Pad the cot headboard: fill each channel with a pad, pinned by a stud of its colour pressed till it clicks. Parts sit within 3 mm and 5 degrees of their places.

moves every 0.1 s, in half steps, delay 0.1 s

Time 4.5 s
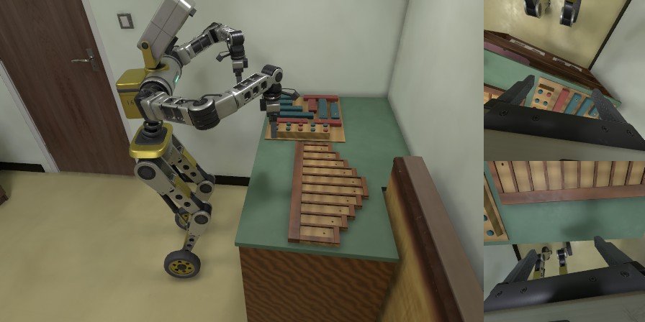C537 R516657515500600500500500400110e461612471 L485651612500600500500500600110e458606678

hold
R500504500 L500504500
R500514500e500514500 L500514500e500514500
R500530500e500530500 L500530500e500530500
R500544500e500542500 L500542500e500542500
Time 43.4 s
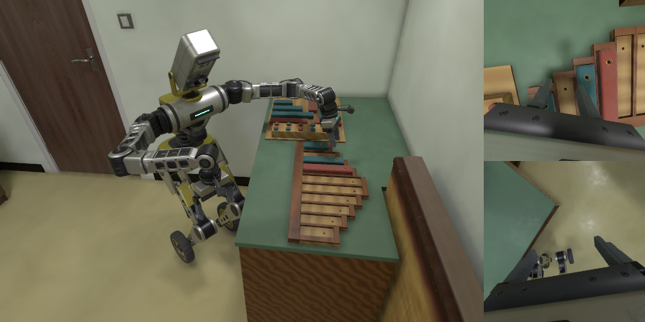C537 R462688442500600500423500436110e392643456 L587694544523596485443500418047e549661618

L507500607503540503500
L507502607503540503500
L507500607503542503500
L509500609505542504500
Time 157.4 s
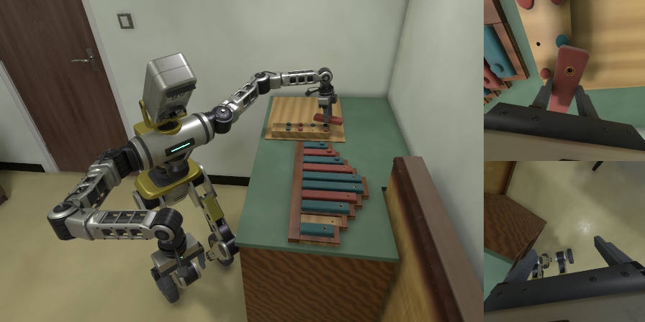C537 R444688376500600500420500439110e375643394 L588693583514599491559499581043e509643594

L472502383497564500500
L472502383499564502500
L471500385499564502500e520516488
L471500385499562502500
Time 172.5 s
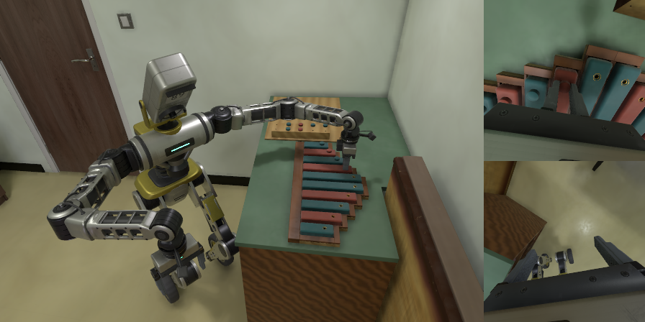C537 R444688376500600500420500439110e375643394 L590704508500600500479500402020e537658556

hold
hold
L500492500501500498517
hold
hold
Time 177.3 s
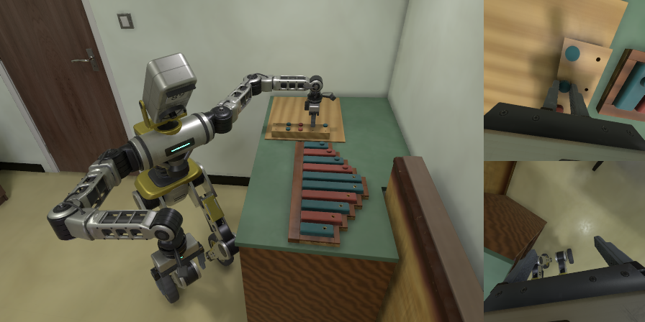C537 R444688376500600500420500439110e375643394 L572702593500600500481501402020e500647600

L500492500
L500478500
L500460500
L500442500
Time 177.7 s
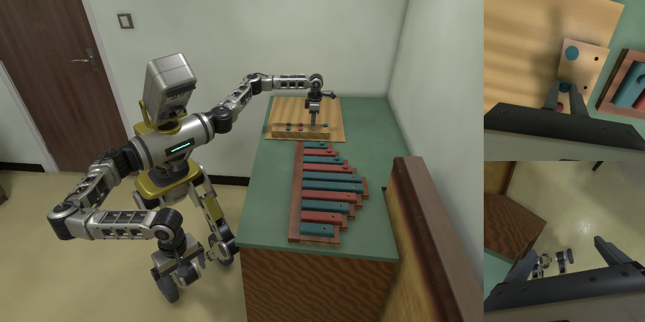C537 R444688376500600500420500439110e375643394 L572698593500600500481500402020e500646600

L504440483e511492493
L510450454e523500488
L517468423
L522486407500498500500
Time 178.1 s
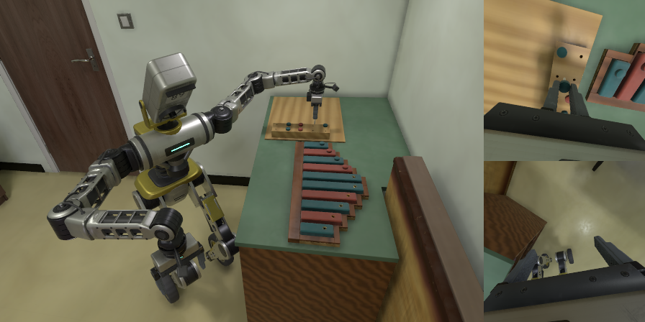C537 R444688376500600500420500439110e375643394 L574687585500600500481500402020e504645598

L523498400
L523500397500498500500
L523500397500498500500
L524500395
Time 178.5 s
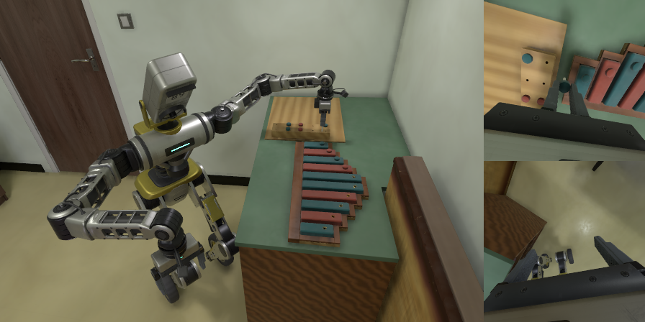C537 R444688376500600500420500439110e375643394 L579686563500600501482501402020e514646591

L524500395500498500500
L523500397
L523500397498498499500
L525500398
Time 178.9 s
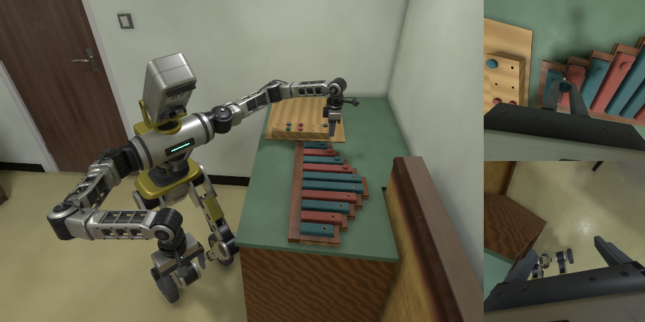C537 R444688376500600500420500439110e375643394 L584686541500600500484500401020e526651579

L526500397500498500500
L524502395e547518415
L523500397500498500500e540508414
L525498398
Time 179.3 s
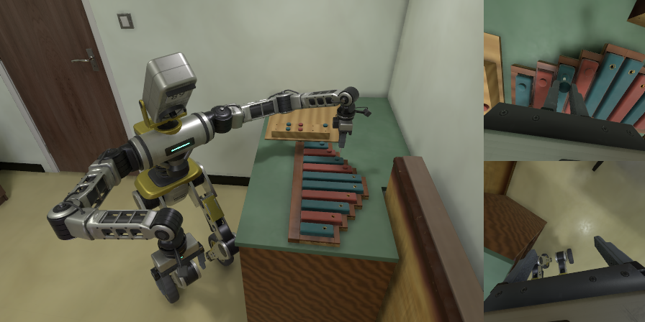C537 R444688376500600500420500439110e375642394 L589687519499600500485500401020e536655561

L524502403
L520504410500498497500
L517508423
L514514439
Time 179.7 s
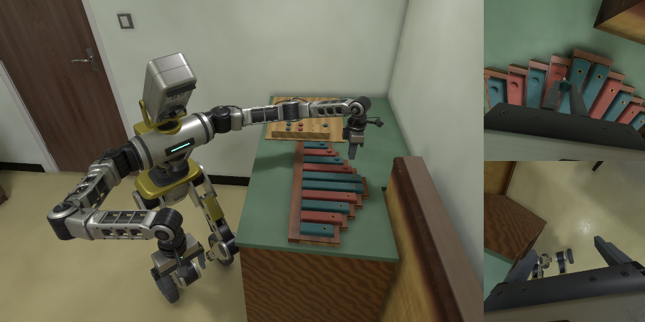C537 R444688376500600500420500439110e375642394 L593687500500600500486500401020e540655542

L509520458500500500500
L506520477
L503514490
L501508496
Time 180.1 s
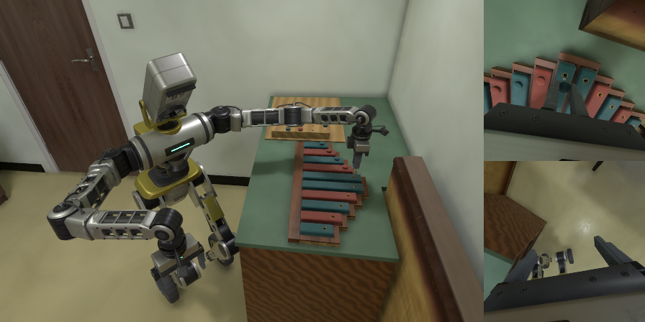C537 R444688376500600500420500439110e375642394 L595691494500600500487500401020e540656536

hold
L500502500
hold
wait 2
L499508502
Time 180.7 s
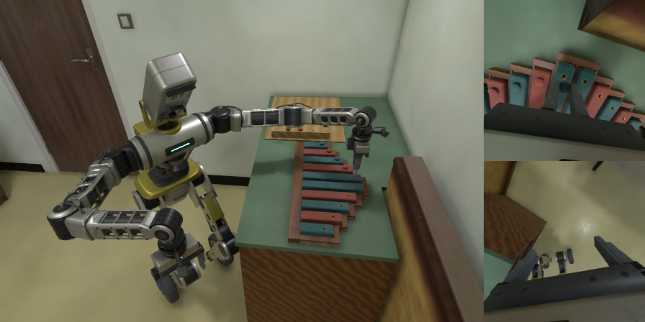C537 R444688376500600500420500439110e375642394 L595692493500600500486500401020e540656536

L499516502
L499522502
L500524500
L500516500
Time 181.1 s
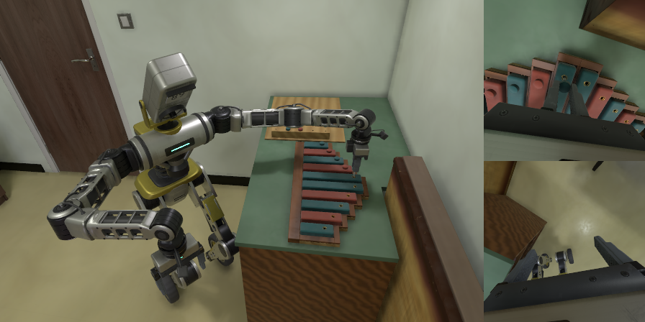C537 R444688376500600500420500439110e375642394 L595696494500600500486500401020e540658538

L502506501
hold
hold
L500514500
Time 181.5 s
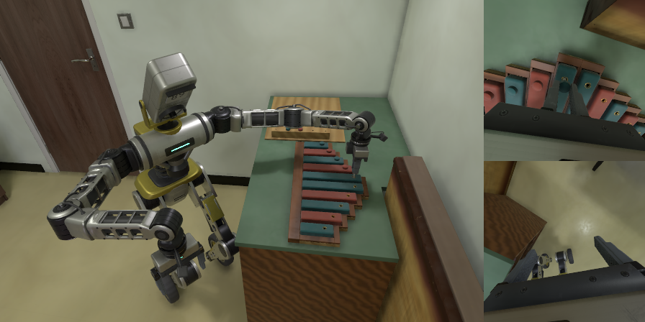C537 R444688376500600500420500439110e375642394 L595697494500600500486500401020e540658538

L500526500
L500532500
L500528500
L500524500
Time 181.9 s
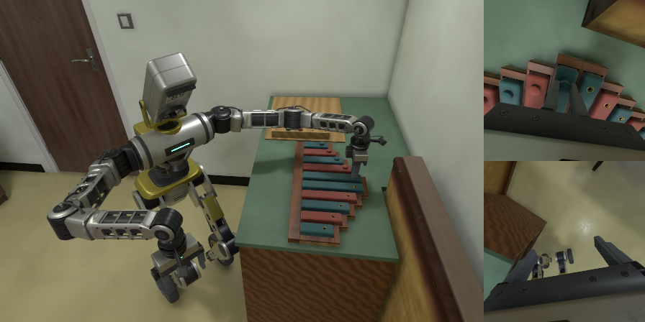C537 R444688376500600500420500439110e375642394 L595702494500600500486500401020e540661539

L500520500500500500500
L499520502
L499526502
L499526502
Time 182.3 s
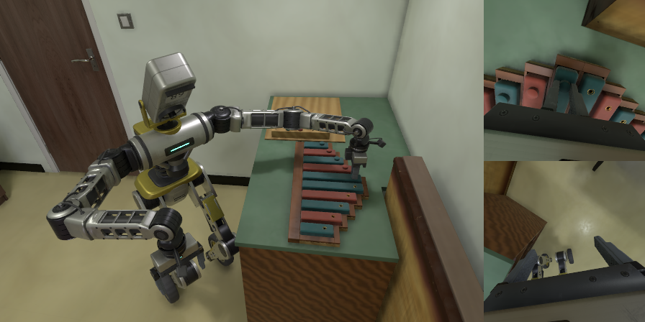C537 R444688376500600500420500439110e375642394 L595704493501600499486499401020e540661539

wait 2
L499510502
L499496502
L499494502
L499492502
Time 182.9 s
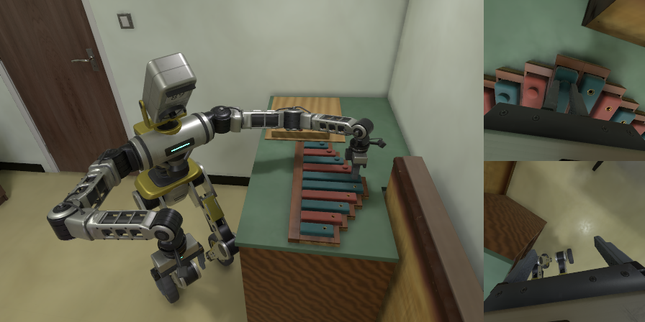C537 R445688376500600500420500439110e375643394 L595704493500600500486500401020e540661539

hold
hold
L499492502500500500517
hold
hold
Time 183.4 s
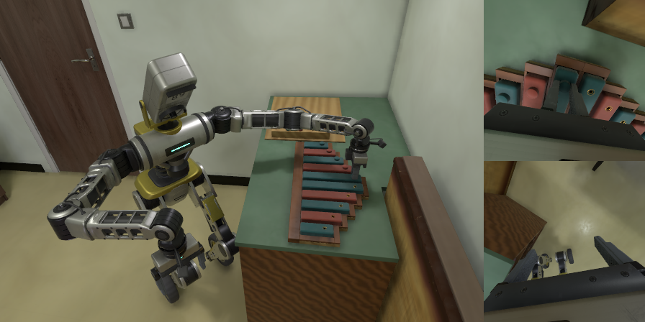C537 R444688376500600500420500439110e375642394 L595703494500600500486500401037e540661539

hold
hold
L500488500
L497472503
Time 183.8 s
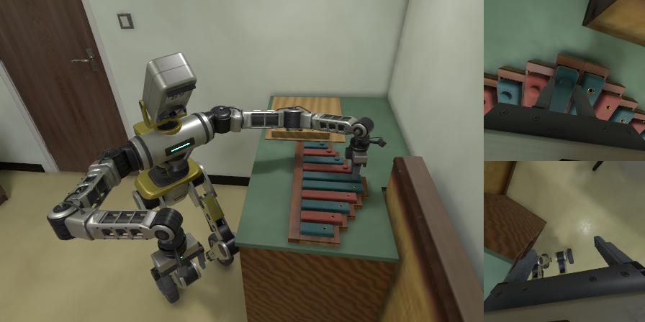C537 R444688376500600500420500439110e375642394 L595702494500600500486500401037e540660539

L487458525
L474454554
L462468577
L456486591
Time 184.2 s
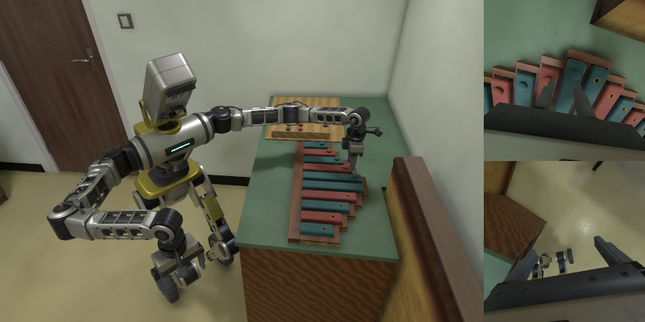C537 R444688376500600500420500439110e375642394 L590693503501600500486500401037e538658550

L452498598499502502500
L450500598
L450500598
L450500598
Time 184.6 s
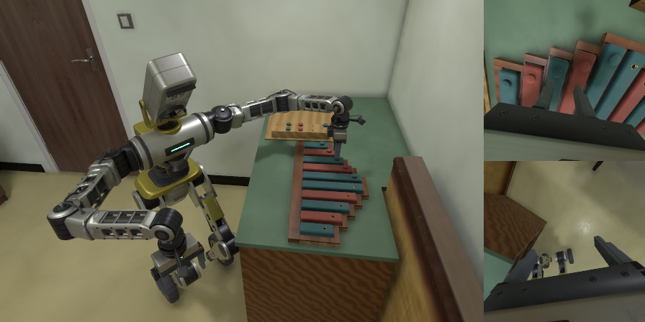C537 R444688376500600500420500439110e375643394 L580693524501600500486500401037e529653574

L450500598500502503500
L450500598
L452500598e421462570
L452500598e421474561
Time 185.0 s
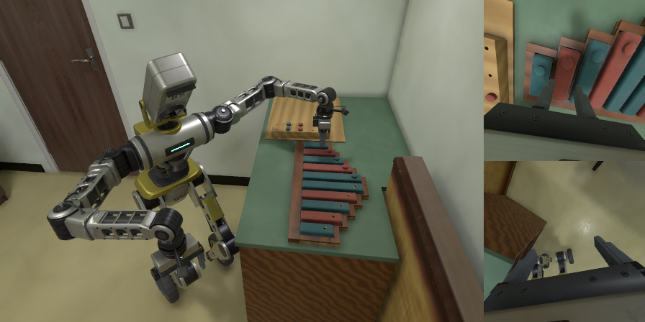C537 R444688376500600500420500439110e375642394 L569693545500600500485500401037e514644591

L451500597500502500500
L450500598
L451500597
L451500597
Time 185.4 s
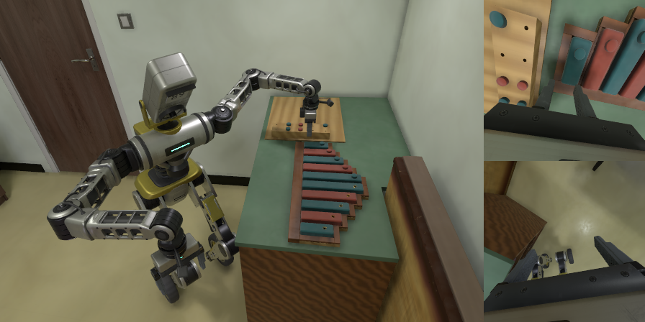C537 R444688376500600500420500439110e375642394 L559693566500600500484500401037e496639601

L452500598502502501500e420494527
L454500597e424502523
L456502591e432502516
L458504582e441502511
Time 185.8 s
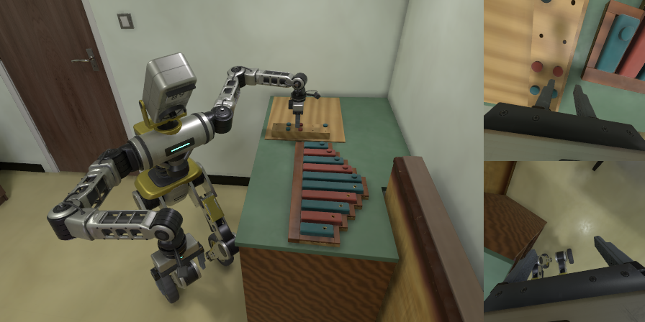C537 R444688376500600500420500439110e375643394 L549693586500600500483500401037e479638606

L465508567e454508509
L474512554e468504504
L485514534e479506503
L490514518e489502501
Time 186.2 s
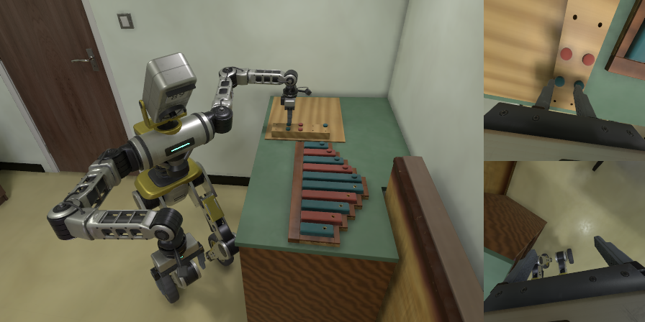C537 R444688376500600500420500439110e375642394 L543695598500600500483500401037e471639608

L496510507e494500501
L497506503e500502500
L500502500
hold
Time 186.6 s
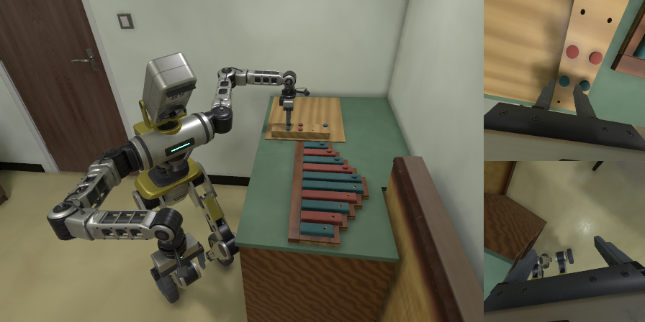C537 R444688376500600500420500439110e375643394 L542697599500600500483500401037e471640608

hold
L503508500
L503518500500502500500
L503522500
L500518500
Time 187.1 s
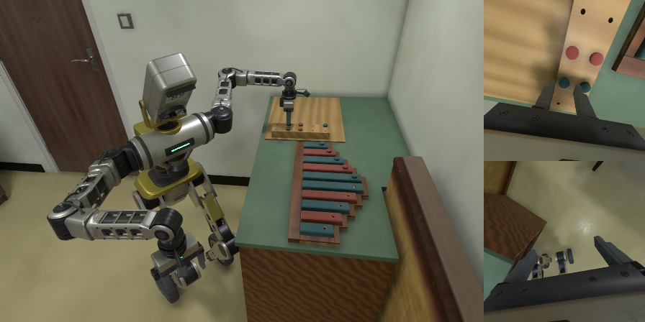C537 R444688376500600500420500439110e375643394 L543699599500600500482500402037e471641608

L500512500
L500508500
L500504500
hold
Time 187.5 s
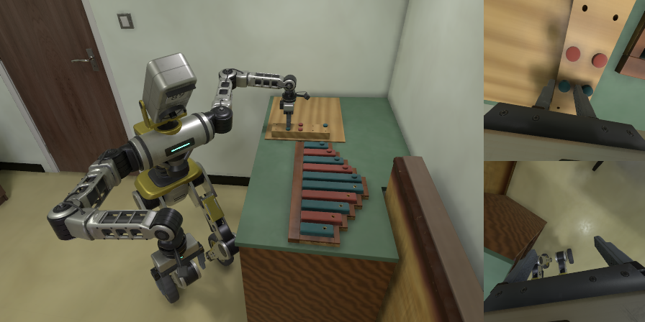C537 R444688376500600500420500439110e375643394 L543702599500600500482500402037e472641608

hold
L500500500500500500463
hold
hold
hold
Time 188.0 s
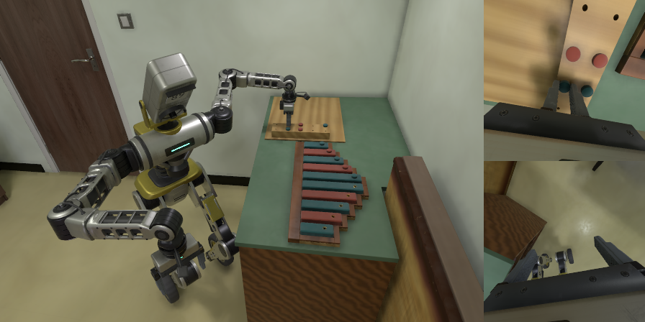C537 R444688376500600500420500439110e375643394 L543702599500600500482500402020e471641608

L500498500
L500486500
L500470500
L500450500
L501438496
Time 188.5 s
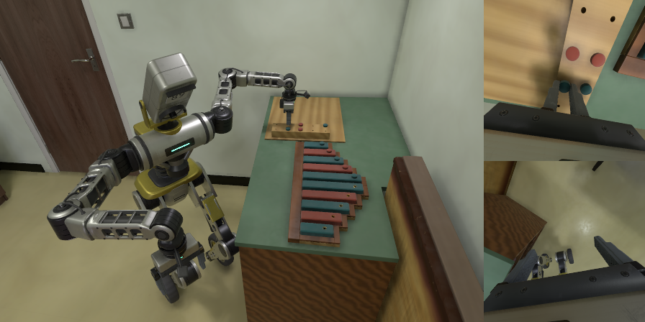C537 R444688376500600500420500439110e375643394 L543698599500600500482500402020e471639608

L513444469500498500500e517486496
L526458441500496500500
L536478416499494502500
L539490405499494502500
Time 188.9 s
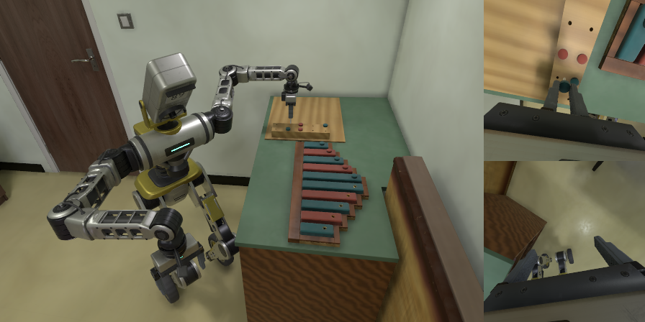C537 R444688376500600500420500439110e375643394 L546687590500600500484500401020e478635606

L542498399498494499500
L543500398498492499500e573504480
L543502398500492500500e581510474
L543502401500494500500e580512470
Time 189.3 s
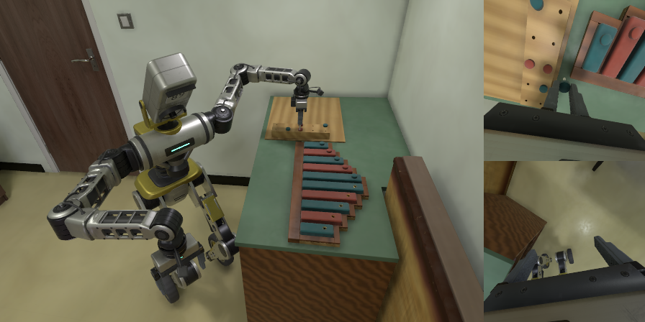C537 R444688376500600500420500439110e375642394 L555686569500600500489500401020e494635601

L543500401500494500500e580514463
L542500399498492499500e583524457
L542500399498492499500
L543500401500492500500
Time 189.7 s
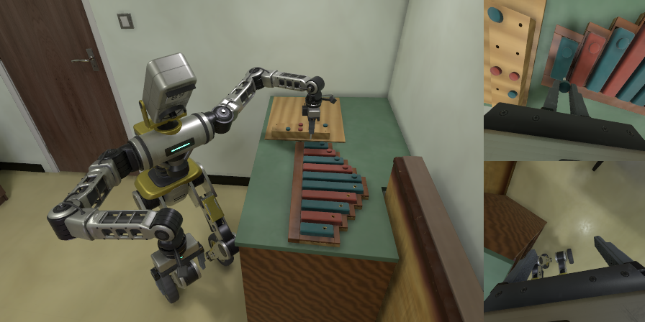C537 R444688376500600500420500439110e375642394 L564686548500600500495500400020e511640592

L543500401500492500500
L543502398501494498500
L542500399500494497500
L542502399498492499500
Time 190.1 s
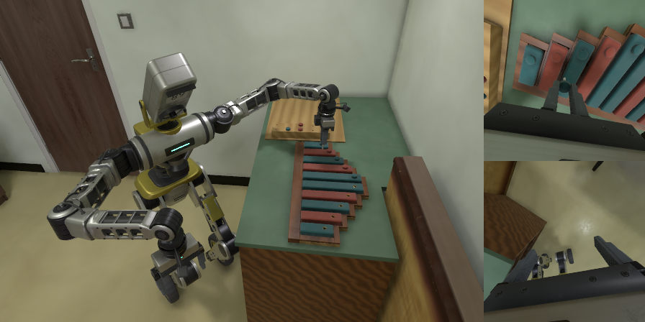C537 R444688376500600500420500439110e375642394 L573686526500600500500500400020e528653575

L542500399500492500500e555546390
L542502399500494500500e545520389
L543500398501494498500e533496395
L543500401500494497500e526480397
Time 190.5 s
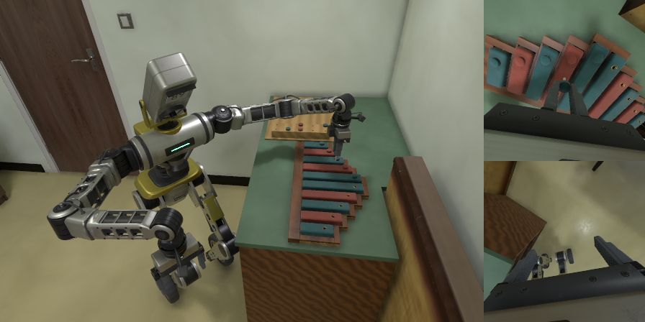C537 R444688376500600500420500439110e375643394 L582687505499600500505500400020e538658551

L541500407500494497500
L538504417500494497500
L529512433500496497500
L524518449
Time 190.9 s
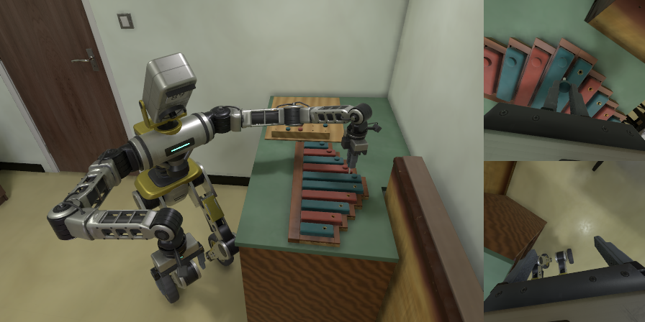C537 R444688376500600500420500439110e375643394 L590687486499600500510500401020e540655531

L516520469498498499500
L510518482
L505512494
hold
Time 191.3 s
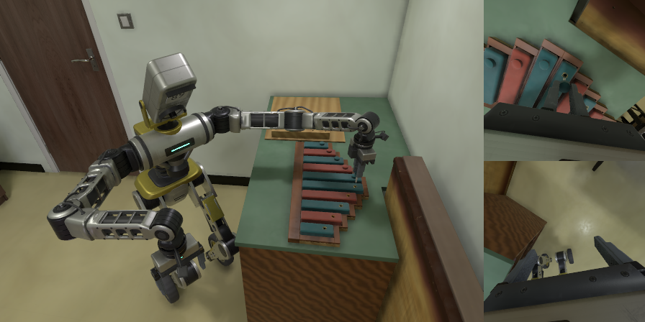C537 R444688376500600500420500439110e375643394 L593691480500600500511500401020e540655525

L500502500
L500502500
hold
hold
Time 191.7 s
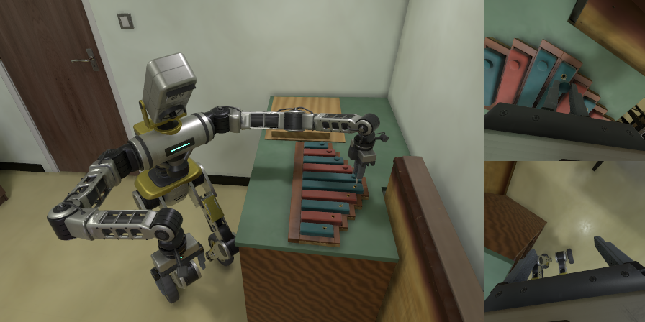C537 R444688376500600500420500439110e375643394 L593691480500600500511500401020e540655525

hold
L499508502
L499516502
L499524502
L497524500
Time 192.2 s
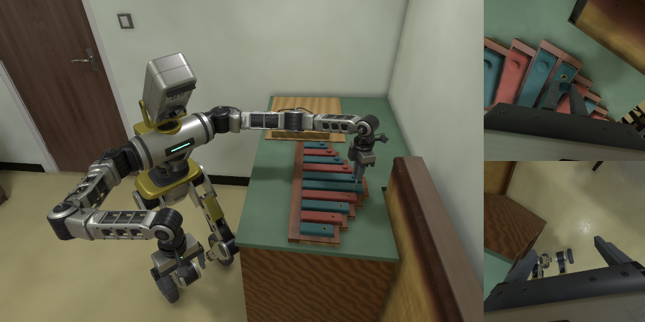C537 R444688376500600500420500439110e375643394 L593694480500600500511500401020e540657526

L500516500
hold
hold
hold
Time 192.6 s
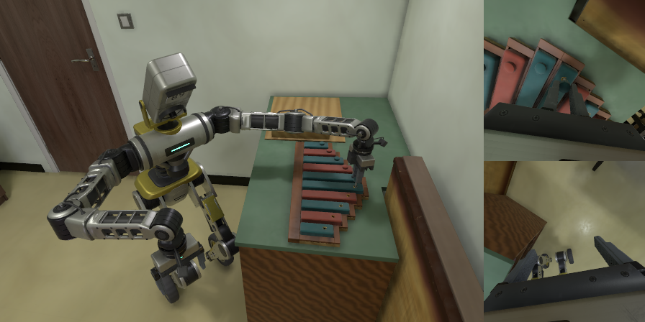C537 R444688376500600500420500439110e375643394 L592696480500600500511500401020e540658527

L500512500
L500526500
L500532500
L500530500
L500524500
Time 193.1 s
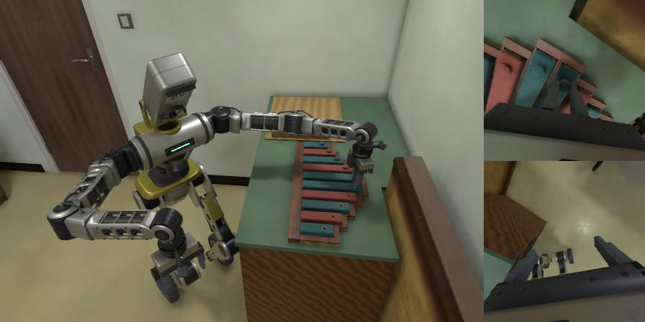C537 R444688376500600500420500439110e375643394 L592702480500600500511500401020e540660527

L500520500
L500520500
L500526500
L500526500
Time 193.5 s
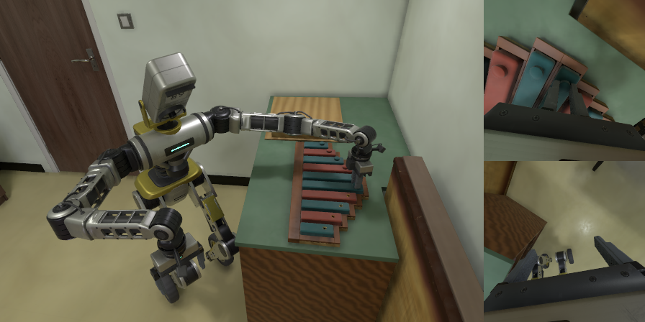C537 R444688377500600500420500439110e375642394 L592703480501600499511499401020e540661528

hold
hold
L499510502
L499496502
L499492502
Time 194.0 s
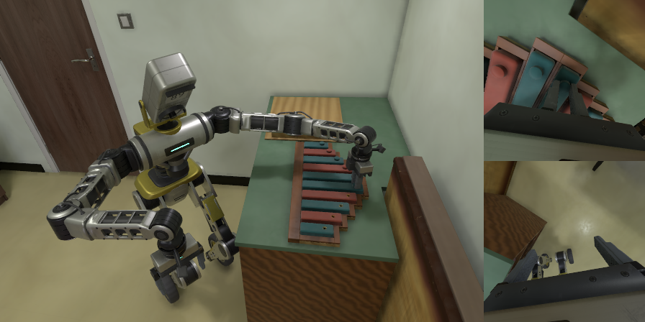C537 R444688376500600500420500439110e375643394 L592703480500600500511500401020e540661528

hold
hold
hold
L500492500500500500517
hold
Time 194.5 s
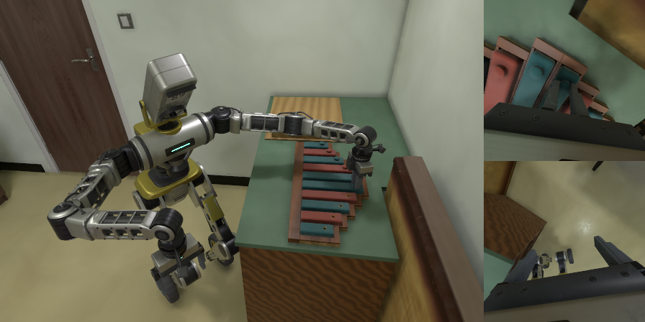C537 R445688376500600500420500439110e375643394 L592703480500600500511500401020e540661528

hold
hold
L500500500
L500488500
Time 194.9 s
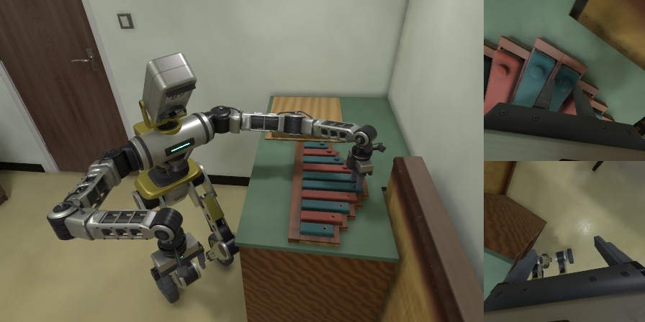C537 R444688376500600500420500439110e375643394 L592702480500600500511500401037e540660527

L498472506
L489460529
L479454560
L470468587
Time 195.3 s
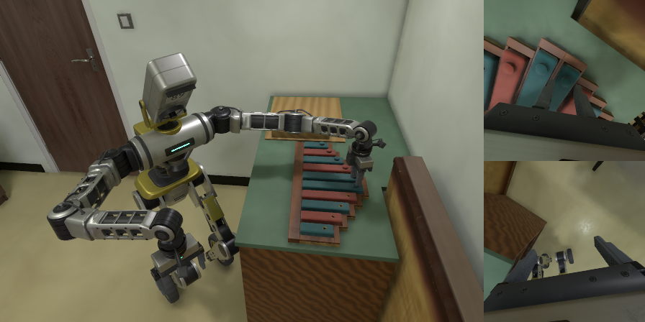C537 R444688376500600500420500439110e375643394 L591696484500600500511500401037e540659535

L465486601502498501500
L462498609
L462500609
L460502607499498502500
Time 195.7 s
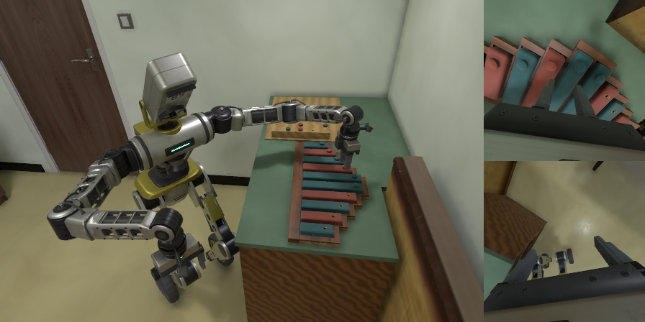C537 R444688376500600500420500439110e375643394 L584693505501600500512500401037e536658559

L460502607
L461500610
L462500609502498501500
L460500607
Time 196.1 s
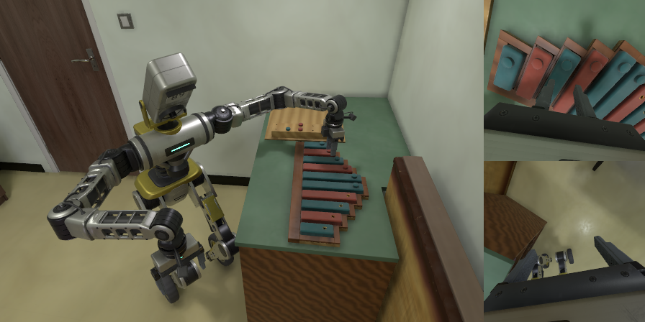C537 R444688376500600500420500439110e375643394 L575693528501600500513500401037e524650581

L460500607e423458574
L462498609499498502500e420464566
L463500607e420470556
L463500607e422476547
